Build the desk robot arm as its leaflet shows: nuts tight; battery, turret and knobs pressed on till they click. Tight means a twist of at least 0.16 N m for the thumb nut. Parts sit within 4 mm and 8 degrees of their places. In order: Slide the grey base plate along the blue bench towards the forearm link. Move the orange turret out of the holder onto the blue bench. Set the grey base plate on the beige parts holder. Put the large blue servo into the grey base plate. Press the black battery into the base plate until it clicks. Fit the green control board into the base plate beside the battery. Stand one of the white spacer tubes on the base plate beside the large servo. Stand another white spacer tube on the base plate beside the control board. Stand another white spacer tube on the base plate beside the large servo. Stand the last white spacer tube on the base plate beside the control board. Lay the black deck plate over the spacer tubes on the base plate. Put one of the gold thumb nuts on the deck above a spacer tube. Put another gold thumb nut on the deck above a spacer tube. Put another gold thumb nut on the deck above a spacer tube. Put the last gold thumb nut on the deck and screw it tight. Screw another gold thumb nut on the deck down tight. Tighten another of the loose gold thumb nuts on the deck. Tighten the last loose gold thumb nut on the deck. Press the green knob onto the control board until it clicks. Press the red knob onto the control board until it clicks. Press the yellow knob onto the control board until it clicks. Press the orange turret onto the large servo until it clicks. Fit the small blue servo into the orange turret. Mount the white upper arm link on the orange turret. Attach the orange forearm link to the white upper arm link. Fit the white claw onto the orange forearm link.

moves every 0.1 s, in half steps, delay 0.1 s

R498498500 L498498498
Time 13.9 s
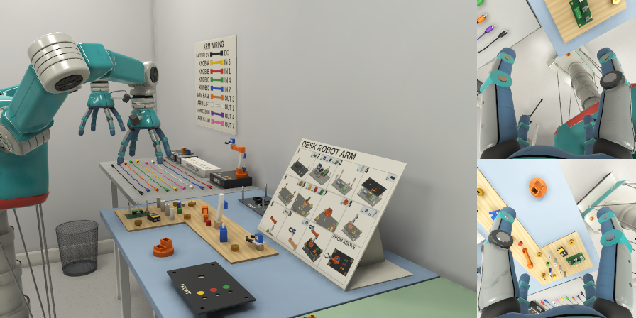C510 R436550545499600500434500575126t500427623i572500623m500572623r428500623e410490478 L387542621500600500565500424126t500573623i573500623m500427623r427500623e339502674

B500500498
R500498498 B500500494
B500500486
B500500478
L497496496 B500499472
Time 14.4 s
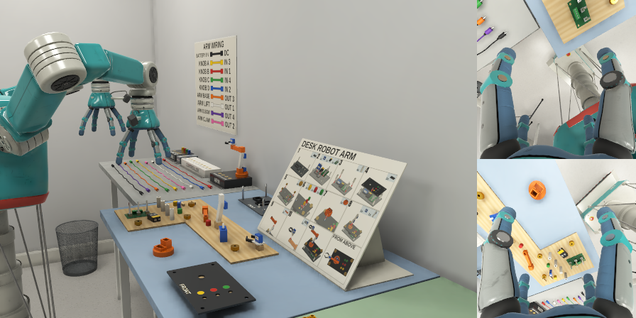C510 R436550542499600500435500576126t500427623i572500623m500572623r428500623e408490477 L388542620500600500564500423126t500573623i573500623m500427623r427500623e341502674

B500498467
R500498498 L502498500 B500497461
B500496455
B500495450
B500493445
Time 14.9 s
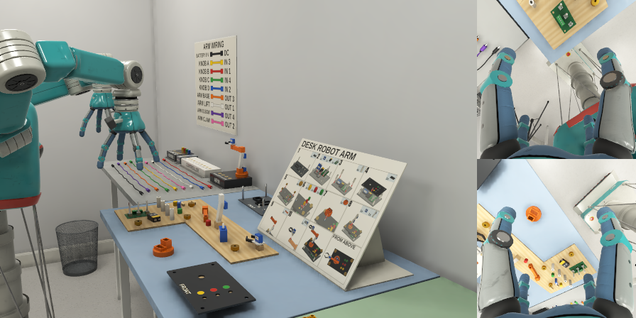C510 R428550526499600500447500585126t500427623i572500623m500572623r428500623e393490466 L392542609500600500552500415126t500573623i573500623m500427623r427500623e353502670

B500492440
B500490436
R499498498 L499498498 B500488434
R499498498 B500486432
B500484427
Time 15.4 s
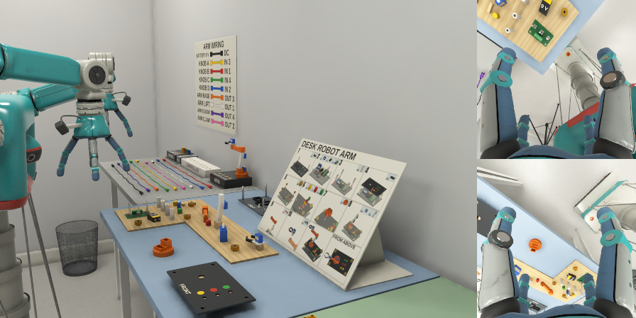C510 R413550502499600500469500595126t500427623i572500623m500572623r428500623e365490452 L397542591500600500530500405126t500573623i573500623m500427623r427500623e373502661

B500481426
B501479423
B501477421
B502475418
L497496500 B503472416
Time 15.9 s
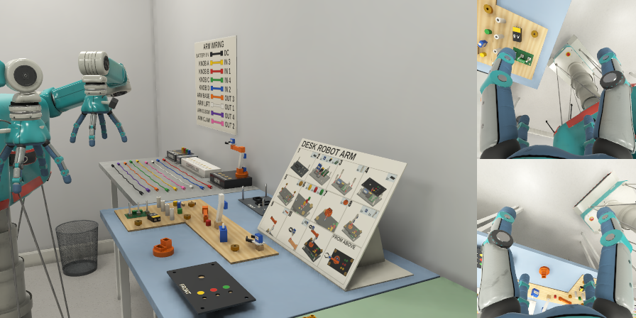C510 R386550478499600500497500600126t500427623i572500623m500572623r428500623e327490445 L398542569500600500501500400126t500573623i573500623m500427623r427500623e394502642

B505470420
R501498498 L501498498 B506467427
B506465433
B506462437
B505460438
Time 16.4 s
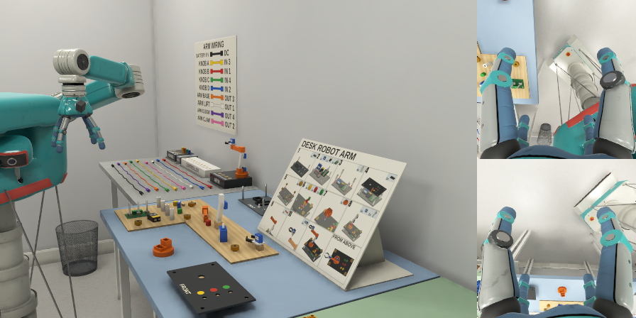C510 R350550462499600500531500595126t500427623i572500623m500572623r428500623e283489451 L391542543500600500468500405126t500573623i573500623m500427623r427500623e412502614

B505458441
B504455446
B504453449
B503451453
B502449458
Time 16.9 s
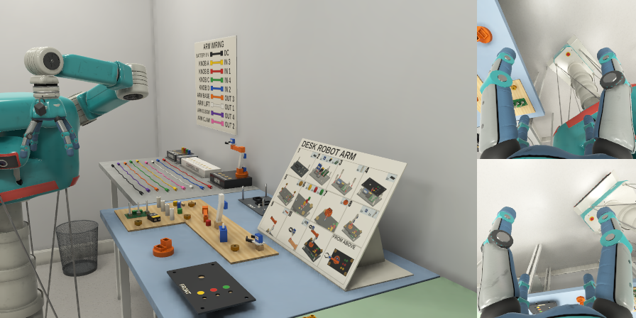C510 R319550457500600500556500583126t500427623i572500623m500572623r428500623e251489466 L381542524500600500443500418126t500573623i573500623m500427623r427500623e421502585

B502447464
B501445468
B501443473
R500498500 B501442479
B500441486
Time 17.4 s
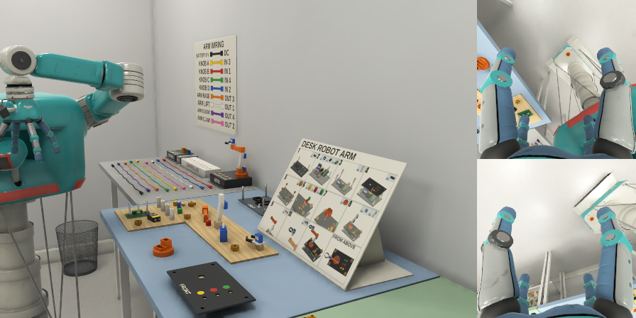C510 R298550459500600500571500570126t500427623i572500623m500572623r428500623e231489482 L372542512500600500428500431126t500573623i573500623m500427623r427500623e423502564

B499439491
B498438498
B497437500
B497437498
hold
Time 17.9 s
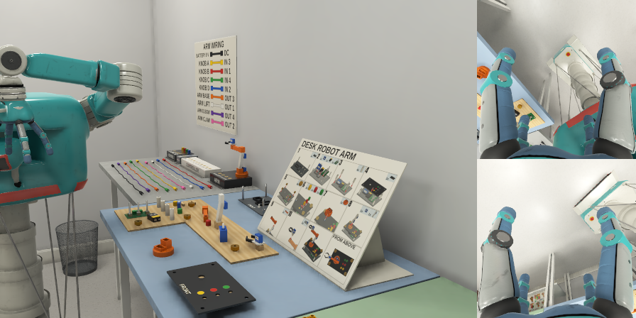C510 R293550459500600501575500566126t500427623i572500623m500572623r428500623e226490487 L369542509500600500424500435126t500573623i573500623m500427623r427500623e423502556

R500498500 B503437503
L500498502 B512437505
B523437515
B532438519
B540439521
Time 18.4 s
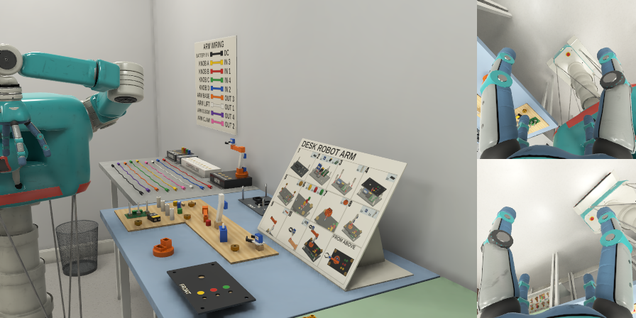C510 R294550453500600500578500563126t500427623i572500623m500572623r428500623e227490485 L372542500500600500422500438126t500573623i573500623m500427623r427500623e426502546

L500496502 B547440521
L498496502 B554441522
B559442522
B562443522
B564445522
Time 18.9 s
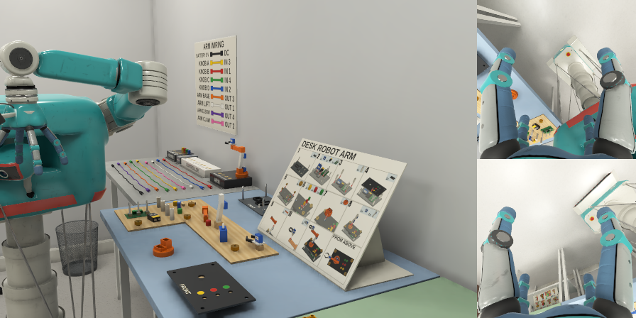C510 R313550430500600501578500563126t500427623i572500623m500572623r428500623e245490463 L391542476500600500421500438126t500573623i573500623m500427623r427500623e444502524

B564446523
B562447523
B560448523
B555449523
B549450523
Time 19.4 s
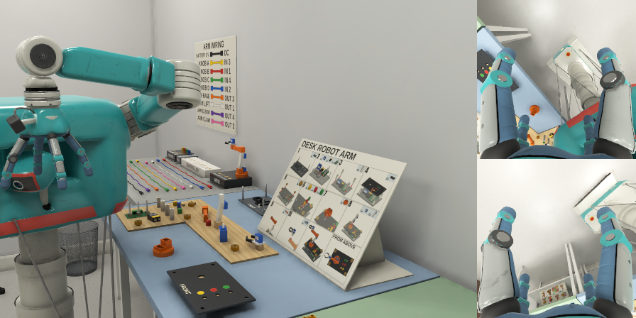C510 R335550402500600501578500563126t500427623i572500623m500572623r428500623e267490435 L413542448500600500421500438126t500573623i573500623m500427623r427500623e466502496

B541450523
R499496504 B533451524
B523451524
B513451524
B504451525
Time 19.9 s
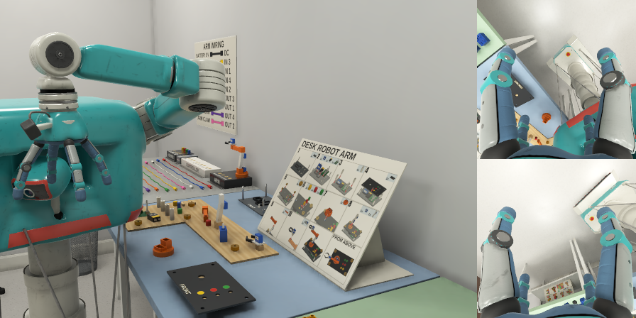C510 R347550387499600501578500563126t500427623i572500623m500572623r428500623e281490418 L425542433500600500421500438126t500573623i573500623m500427623r427500623e480502479

L499496504 B498451532
B496452533
B495454527
B495455538
B494457548
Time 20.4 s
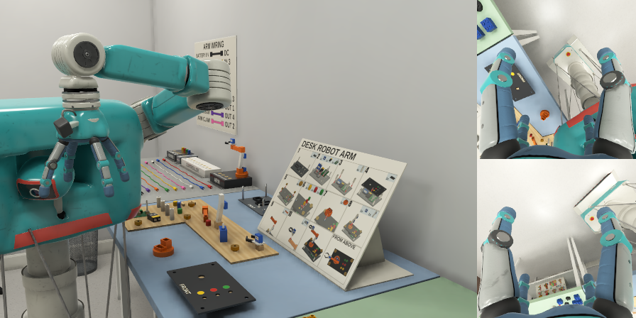C510 R362550382500600501569500572126t500427623i572500623m500572623r428500623e291490405 L434542439500600500430500428126t500573623i573500623m500427623r427500623e483502488

B494459554
B494461557
R500498500 L498498502 B494463560
B494466562
B495468559
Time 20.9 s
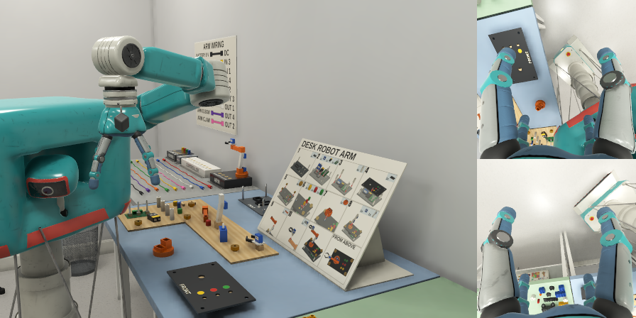C510 R392550382499600500548500588126t500427623i572500623m500572623r428500623e317491386 L447542454500600500451500413126t500573623i573500623m500427623r427500623e482502514

B496471558
B497473554
R499498502 B497475548
B498476542
B499478529
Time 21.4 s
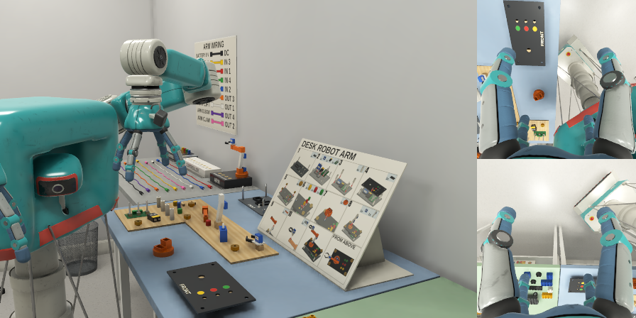C510 R416550386499600500529500596126t500427623i572500623m500572623r428500623e343491374 L454542469500600500470500405126t500573623i573500623m500427623r427500623e475502536

B499479520
hold
R496496500
L496496498
hold
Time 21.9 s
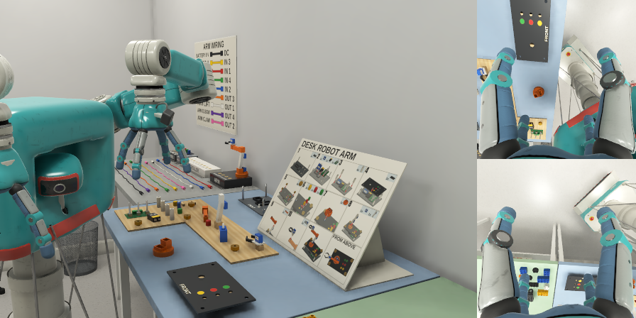C510 R420550388499600500524500597126t500427623i572500623m500572623r428500623e350491372 L455542472500600500475500403126t500573623i573500623m500427623r427500623e472502541

L500498500
R497498501
R497498501
hold
hold
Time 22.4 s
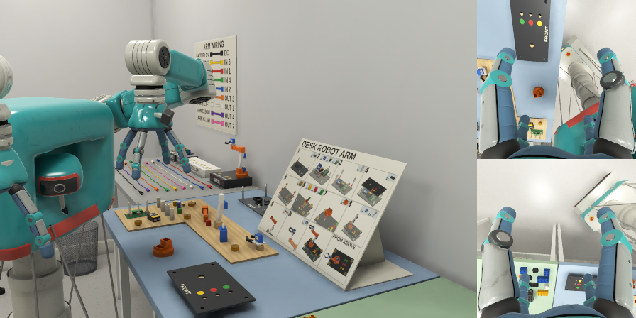C510 R420550388499600500524500597126t500427623i572500623m500572623r428500623e350490372 L455542472500600500474500403126t500573623i573500623m500427623r427500623e472502541

B500500500 E503500
E518500
E543501
E575502
E605502
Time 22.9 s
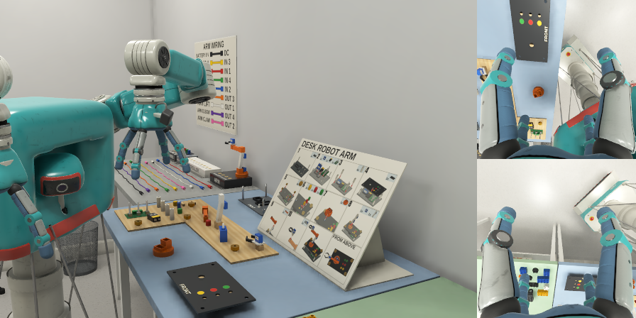C510 R420550388499600500524500597126t500427623i572500623m500572623r428500623e349490372 L455542472500600500474500403126t500573623i573500623m500427623r427500623e472502541

E630502
E648503
E657503
E658503
E648503
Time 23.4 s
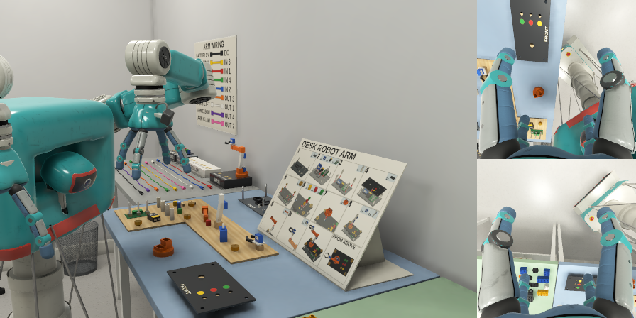C510 R420550388499600500524500597126t500427623i572500623m500572623r428500623e350490372 L455542472500600500474500403126t500573623i573500623m500427623r427500623e472502541

E630503
E605502
E575501
hold
hold
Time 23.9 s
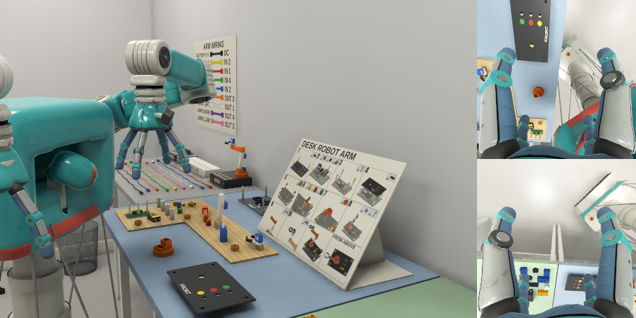C510 R420550388499600500524500597126t500427623i572500623m500572623r428500623e350490372 L455542472500600500474500403126t500573623i573500623m500427623r427500623e472502541

hold
hold
hold
hold
hold
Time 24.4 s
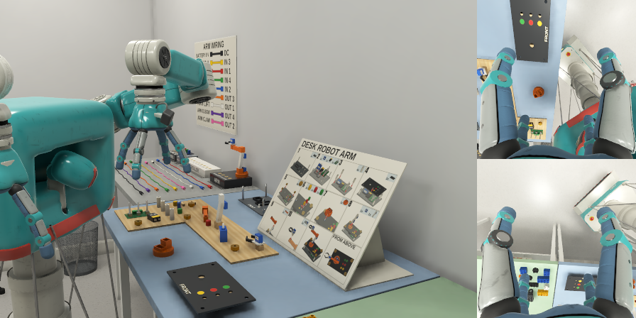C510 R420550388499600500524500597126t500427623i572500623m500572623r428500623e350490372 L455542472500600500474500403126t500573623i573500623m500427623r427500623e472502541

hold
Li505500498r495500498
Li512500494r488500494
Li516500491r484500491
Li514500492r486500492
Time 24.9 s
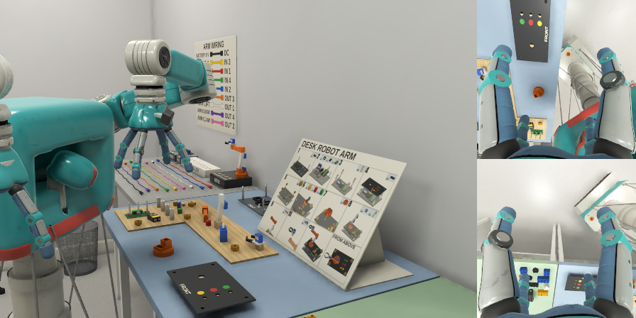C510 R420550388499600500524500597126t500427623i572500623m500572623r428500623e350490372 L455542472500600500474500403126t500573623i580500620m500427623r420500620e472502541

Li511500492r489500492
Li509500493r491500493
hold
hold
R503504514500492500500t500506500i494500500m500494500r506500500 L506502518500502500500
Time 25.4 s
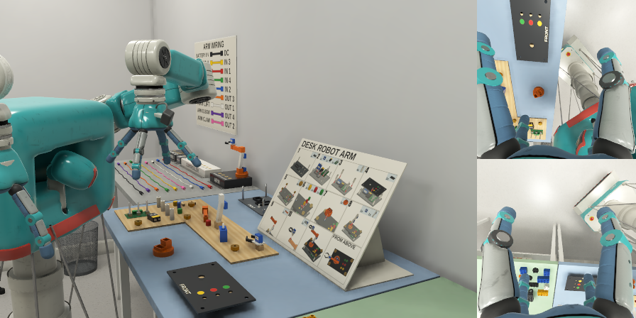C510 R420550388499600500524500597126t500427623i572500623m500572623r428500623e350490372 L455542472500600500474500403126t500573623i595500610m500427623r405500610e472502541

R506510528500482500500t500512500i488500500m500488500r512500500 L513508536500506500500i501500499r499500499
R509514536500478500500t500511500i489500500m500489500r511500500 L522512550500508500500
R509512536500478500500t500509499i490500499m500490499r510500499 L526514558500510500500
R509514536502476501500t500506500i490500500m500490500r510500500 L528516564500512500500
R512516544500470500500t500505500i489500500m500489500r511500500 L533520581500514500500
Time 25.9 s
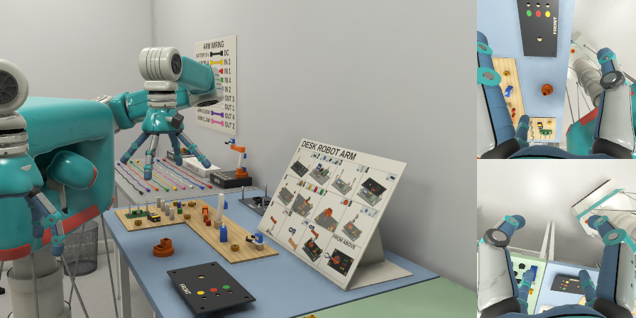C510 R422554395500600500507500600104t500441623i558500623m500558623r442500623e357509362 L460545483500600500468500405126t500573623i596500609m500427623r404500609e476504551

R513520553500468500500t500505500i488500500m500488500r512500500 L541522595500516500500
R514520554500466500500t500506500i489500500m500489500r511500500e565540495 L542524598502516501500
R513520551500466500500t500508500i489500500m500489500r511500500e557526498 L542524598502516501500
R513520553500466500500t500508500i488500500m500488500r512500500e561526504 L542524598500516500500
R512520555501466498500t500509500i488500500m500488500r512500500e562522508 L542524598500516500500
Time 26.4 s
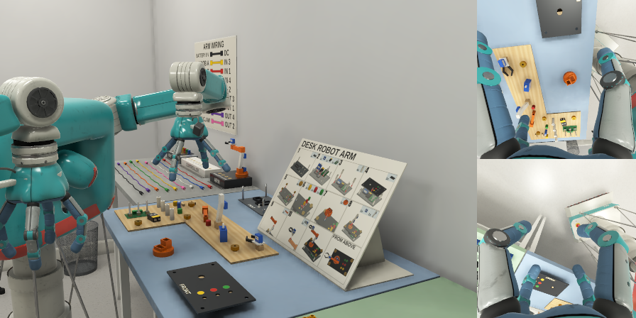C510 R426559409500600500476500597079t500450623i543500623m500542623r457500623e374523359 L471552509500600500454500411126t500573623i596500608m500427623r404500608e481511577

R513520553501466498500t500508500i488500500m500488500r512500500e559520509 L542526596503516499500
R513520551500468500500t500511500i487500500m500487500r513500500e562518513 L542524598501516498500
R513522553500468500500t500512500i494500500m500494500r506500500e562510517 L539524599500516500500
R513520553500466500500t500512500i494500500m500494500r506500500e561514519 L542524598500516500500
R513520551501466498500t500513500i496500500m500496500r504500500e560520523 L542524596502516501500
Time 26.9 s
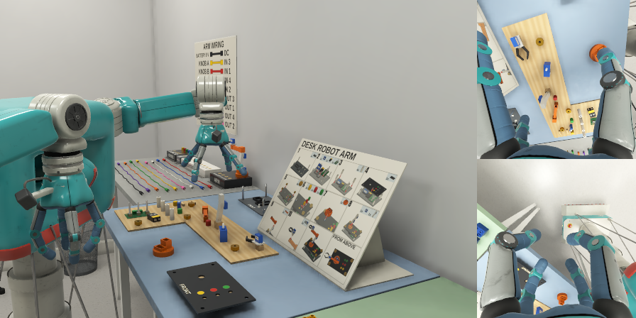C510 R430566423500600500447500585048t500466623i527500624m500527624r473500624e392528362 L483560535500600500441500419126t500573623i596500608m500427623r404500608e475517604

R513520551503466499500t500504498i490500497m500490497r510500497e555516523 L541524595502516501500
R513520553500466500500t500512495i478500491m500478491r522500491e558508526 L540522597500516500500
R513520553500466500500t500504499i495500498m500495498r505500498e559512531 L539524599500518500500
R514520554500466500500t500511497i490500495m500490495r510500495 L542524598501518498500
R513520551501468498500t500497503i512500505m500512505r488500505 L542524596501516498500
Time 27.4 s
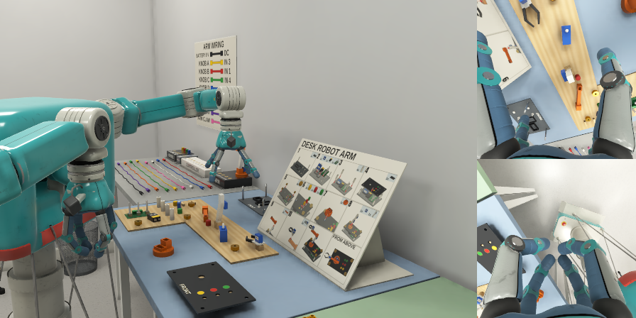C510 R434572438500600500423500563020t500479621i513500619m500513619r487500619e408532370 L495567562500600500429500429126t500573623i596500608m500427623r404500608e462519624

R513520551501468498500e548502535 L542524596500516500500
R513520553500466500500i511500504m500511504r489500504e547496537 L542524598500516500500
R513520553500466500500e547508539 L542524598500516500500
R513520551501466498500 L542524598501518498500
R513520551501466498500 L541524595501518498500
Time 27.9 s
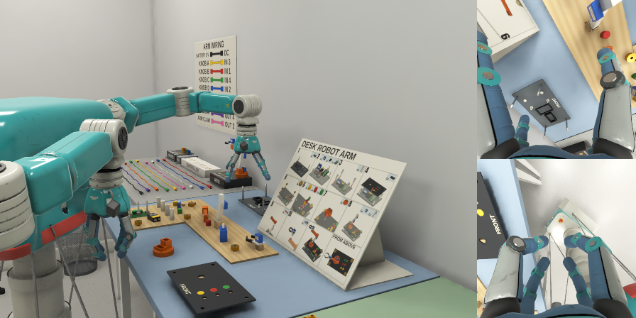C510 R438578452500600500407500536033t500476623i523500623m500523623r477500623e422534380 L507575588500600500419499441126t500573623i596500608m500427623r404500608e451519634

R513520553500466500500 L542522598500516500500
R513520551500468500500 L542524598500516500500
R513520551501468498500 L541524595501518498500
R512518548501468498500 L538524590503516499500
R510516543500472500500 L534526584502514501500
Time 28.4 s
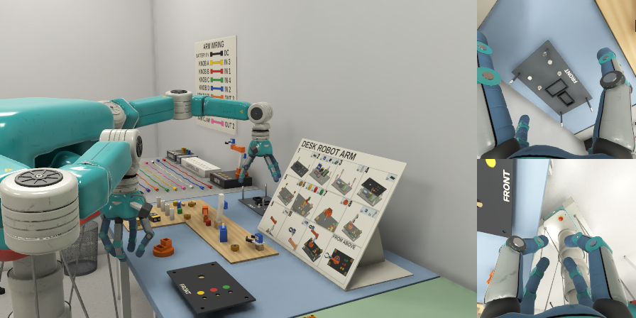C510 R442584466500600500400500505034t500476623i524500623m500524623r476500623e432539393 L519582614500600500411500454126t500573623i596500608m500427623r404500608e449522636

R507512531500480500500 L526534563500514500500
R505506519501488498500 L516540539501512498500
L508532518501508498500
R499498502500498500500 L502522505501506498500
hold
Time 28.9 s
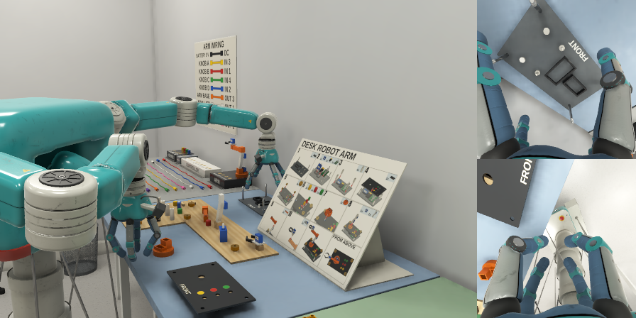C510 R443587472501600500400501491034t500476623i524500623m500524623r476500623e436541400 L524591627500600500407500464126t500573623i596500608m500427623r404500608e452528634

L498500499
hold
hold
hold
hold
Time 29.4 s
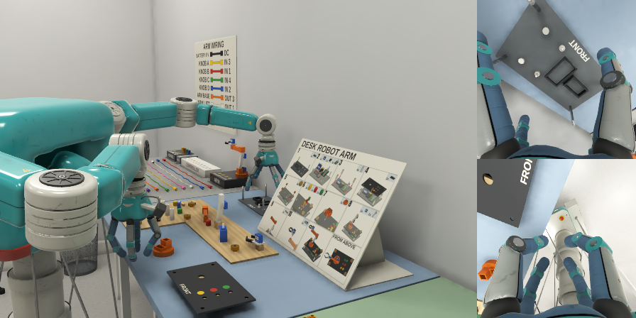C510 R444587472500600500400501491034t500476623i524500623m500524623r476500623e437541400 L524592626500600500406500465126t500573623i596500608m500427623r404500608e452528634

R497496501 L497496501
R496494500 L497494501
hold
hold
R500498500
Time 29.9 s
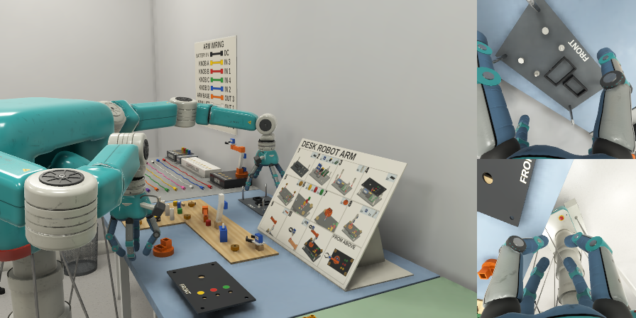C510 R443586472501600500400501491034t500476623i524500623m500524623r476500623e437541400 L524592627500600500406500465126t500573623i596500608m500427623r404500608e452528634

hold
L496508498
L493526495e500504500
L492544494e503510499
L492552492
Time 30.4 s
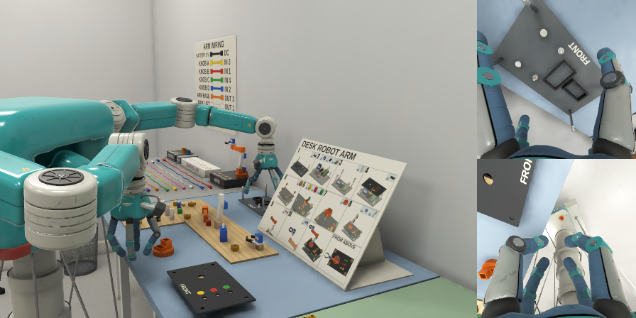C510 R443586472501600500400501491034t500476623i524500623m500524623r476500623e436541400 L523596626500600500407500465126t500573623i596500608m500427623r404500608e452528634

L492548492499500502500
L496534498
L497516501
L498504499
hold
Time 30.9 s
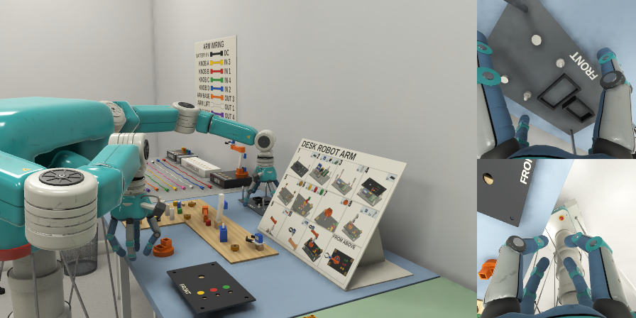C510 R443586472500600500400501491034t500476623i524500623m500524623r476500623e436541400 L522606625499600500407499464126t500573623i596500608m500427623r404500608e453533633

hold
hold
L499500502
L500504500501500498500
L500506500
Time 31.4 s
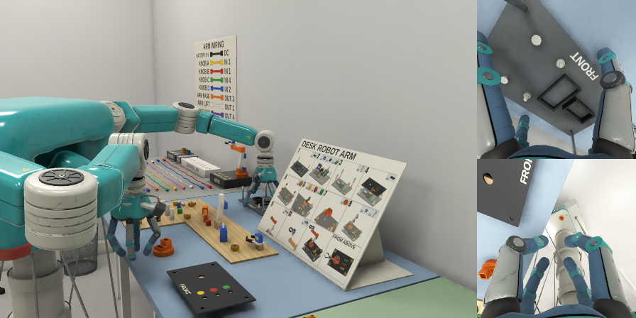C510 R443586472500600500400501491034t500476623i524500623m500524623r476500623e436541400 L522606625500600500407500464126t500573623i596500608m500427623r404500608e453533633

L499506502
L497506501
L497506501
L498504499
L500498500
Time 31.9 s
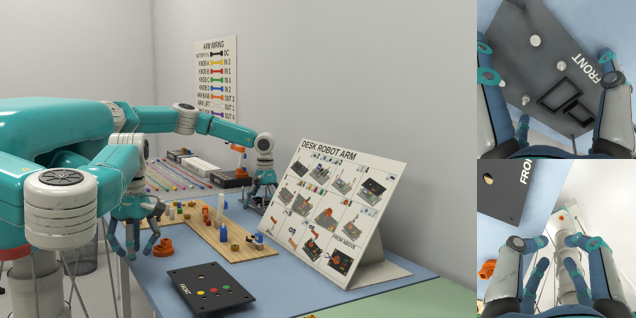C510 R443586472501600500400501491034t500476623i524500623m500524623r476500623e436541400 L522608625500600500407500464126t500573623i596500608m500427623r404500608e453534633

hold
hold
L497498501
hold
hold
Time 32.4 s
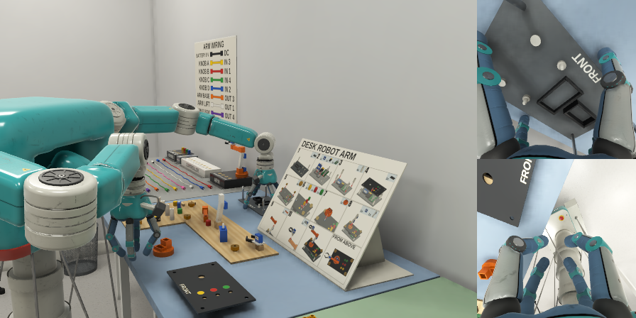C510 R443586472500600500400501491034t500476623i524500623m500524623r476500623e436541400 L522608625500600500406500465126t500573623i596500608m500427623r404500608e453534633

Lt500498500m500502500
Lt500490500m500510500
Lt500489503i499500501m500512504r501500501
Lt500478504i496500503m500532505r504500503
Lt500466501i495500504m500549498r505500504
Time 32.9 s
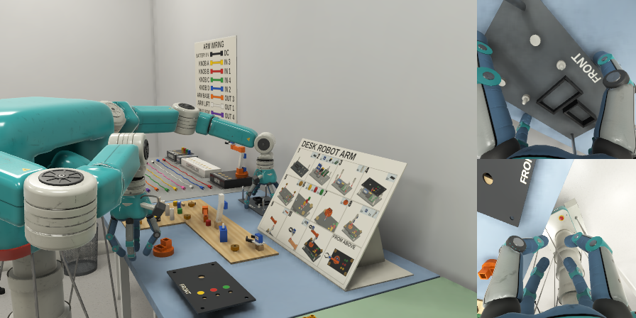C510 R443586472501600500400501491034t500476623i524500623m500524623r476500623e436541400 L522607625500600500407500464120t500567624i596500609m500434624r404500609e453534633

Lt500465500i495500504m500552495r505500504
Lt500466499i495500504r505500504
Li495500504r505500504
Li494500504r506500504
Li494500504r506500504
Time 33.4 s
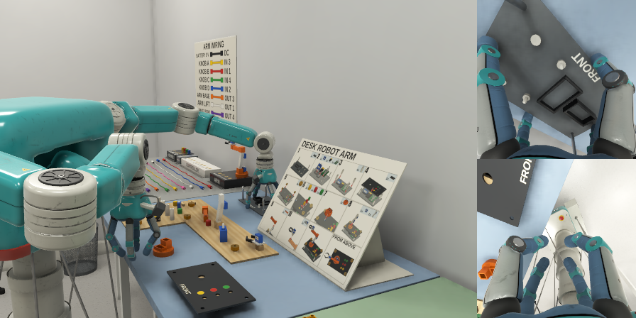C510 R443586472501600500400501491034t500476623i524500623m500524623r476500623e436541400 L522607625501600500407501464113t500564624i589500615m500437625r411500615e453533633

L495502496499498502500i494500504r506500504
L488502488i494500503m500549495r506500503
L475500477499498502500t500468500i494500503m500549495r506500503
L463500465500496500500t500470500m500549496
L457500458498496499500t500473500i494500503m500548497r506500503
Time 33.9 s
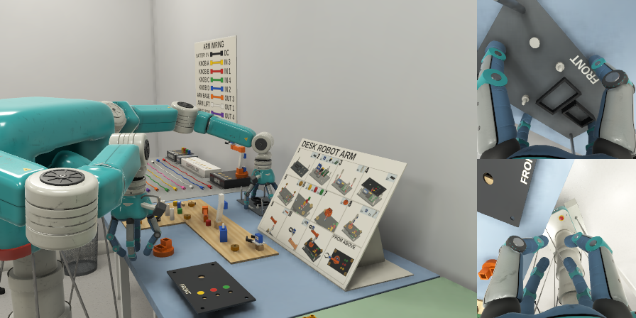C510 R443586472500600500400500491034t500476623i524500623m500524623r476500623e436541400 L519607623500600500407500463113t500561625i583500618m500434624r418500619e451532634

L455502457498496499500t500475501m500546498r506500503
L459502459500496500500i494500503
L458502456499496502500t500474500m500551496
L460508462498496504500t500474497m500547494
L467508469i498500501m500549494
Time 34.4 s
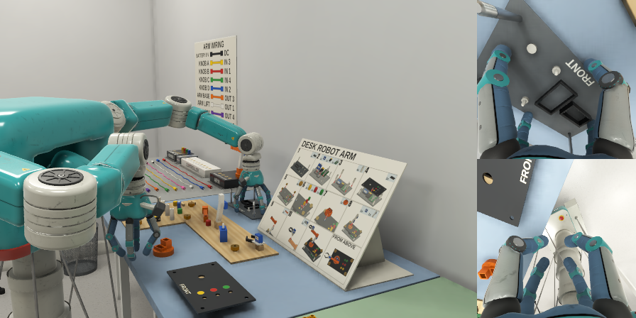C510 R443586472501600500400501491034t500476623i524500623m500524623r476500623e436541400 L510606613502600501409502459105t500555626i577500621m500436624r419500619e446528638

L471508475497498503500m500549495
L478506480t500478498m500549496
L486506488t500480499m500547497
L494506493t500481499m500544498
Lt500483499m500542498
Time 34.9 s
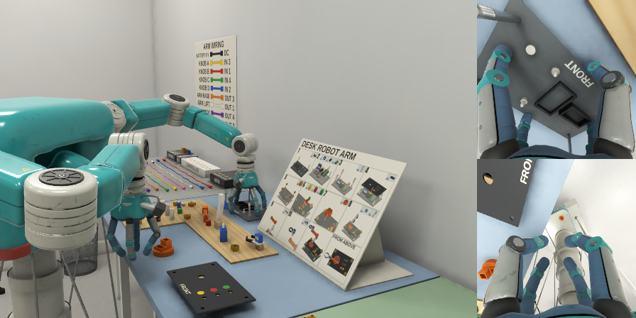C510 R443586472500600500400500491034t500476623i524500623m500524623r476500623e436541400 L506607610502600501410502457105t500553625i577500621m500435624r419500619e444526640

Lt500483499m500541499
Lt500484499m500540499
Lm500539499
Lt500485500r504500502
Lt500489500i501500500m500534501r503500502
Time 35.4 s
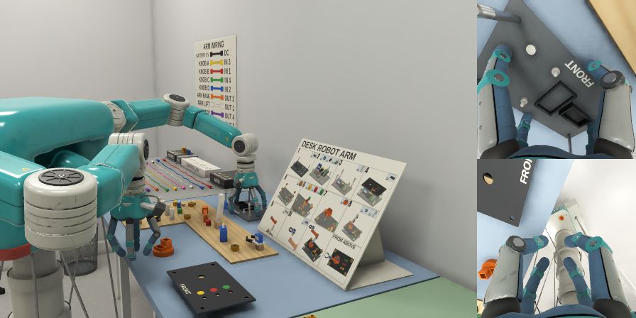C510 R443586472501600500400501491034t500476623i524500623m500524623r476500623e436541400 L506607610502600501410502457106t500554625i577500621m500435624r419500619e444527639

Lt500502502i507500497m500516504r495500497
L494504493t500513500i515500491m500498501r494500496
L493502495t500517498i511500493m500492499r487500491
L495502496t500518496i509500493m500492499r488500491
L499500497498500504500t500509497i508500494m500493498
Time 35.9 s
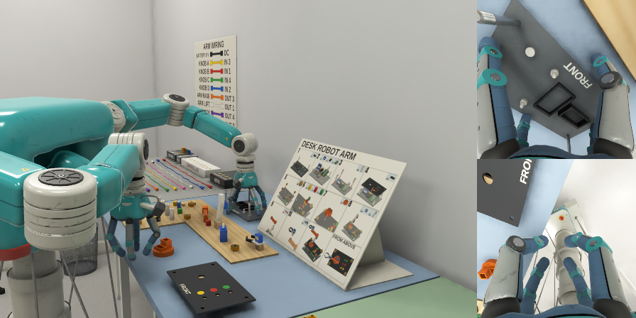C510 R443586472501600500400501491034t500476623i524500623m500524623r476500623e436541400 L505606609502600500410502457124t500568625i589500614m500430624r410500614e444526639

L500490500t500503499m500496499
L500472500
L500454500m500499500
L498440499500498500500t500499500i501500499m500502501
L493432495500490500500m500503501
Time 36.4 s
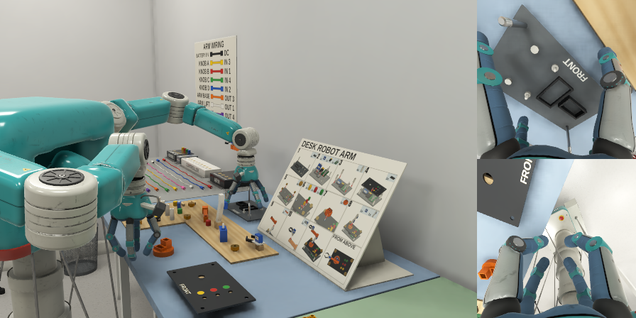C510 R443586472500600500400500491034t500476623i524500623m500524623r476500623e436541400 L506600609500600500410500457126t500573623i596500609m500424622r404500608e444524640

L484428487500480500500
L467432471500474500500
L448440452500472500500
L435448443500470500500
L432450439499470502500
